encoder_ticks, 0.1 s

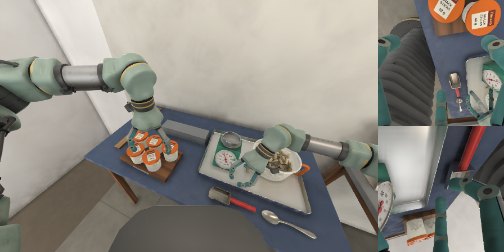R joints 78 61 -91 116 -95 79 68, 372 -203 857, -21 47 -86, -68 56 47, 90, tips 0 -117 122, 18 11 147, -18 10 147. L joints 112 34 -96 115 -105 107 41, 420 126 1029, 0 0 -100, 100 -9 0, 119, tips 0 68 147, 59 -33 147, -59 -34 147. Torso joints 325. Base. Head 0 40. Camera 111 -1 1369, 76 0 -65, 0 -100 0
2936,2747,1008,3369,970,2948,2821,90,0,-117,122,18,11,147,-18,10,147,3323,2434,953,3354,856,3262,2509,119,0,68,147,59,-33,147,-59,-34,147,325,0,0,2048,2048,2504

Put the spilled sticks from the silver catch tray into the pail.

2987,2727,985,3389,905,3007,2805,90,0,-117,122,18,11,147,-18,11,147,3323,2434,953,3354,856,3262,2509,120,0,68,147,59,-34,147,-59,-34,146,325,0,0,2048,2049,2504
